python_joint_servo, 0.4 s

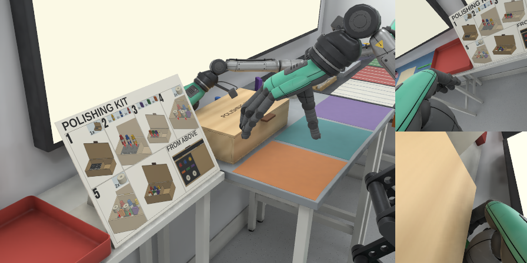R joints 72 19 -51 43 69 -47 -60, 751 -172 851, 39 -18 -90, 50 87 4, 11, tips 15 33 124, 24 59 126, 6 60 125, -10 40 62, -21 40 56. L joints 23 73 24 116 76 -98 18, 429 414 1116, 0 0 -100, -100 0 0, 96, tips 15 12 123, 21 -106 124, 4 -106 125, -13 -107 122, -28 -104 102. Torso joints 235. Base. Camera 442 1135 1439, 17 -89 -42, -98 -19 0
right.servo_j([1.253, 0.338, -0.885, 0.750, 1.201, -0.824, -1.047])
right.gripper.move(0.011)
right.move_thumb(0.015, 0.033, 0.124)
right.move_index(0.024, 0.059, 0.126)
right.move_middle(0.006, 0.060, 0.125)
right.move_ring(-0.010, 0.040, 0.062)
right.move_little(-0.021, 0.040, 0.056)
left.servo_j([0.396, 1.272, 0.427, 2.025, 1.333, -1.714, 0.319])
left.gripper.move(0.096)
left.move_thumb(0.015, 0.012, 0.123)
left.move_index(0.021, -0.106, 0.124)
left.move_middle(0.004, -0.106, 0.125)
left.move_ring(-0.013, -0.107, 0.122)
left.move_little(-0.028, -0.104, 0.102)
torso.move(0.235)
base.move(0.000, 0.000, 0.000)

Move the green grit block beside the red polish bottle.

right.servo_j([1.250, 0.352, -0.887, 0.783, 1.192, -0.834, -1.023])
right.gripper.move(0.000)
right.move_thumb(0.016, 0.049, 0.119)
right.move_index(0.022, 0.050, 0.123)
right.move_middle(0.006, 0.052, 0.123)
right.move_ring(-0.010, 0.041, 0.057)
right.move_little(-0.021, 0.041, 0.053)
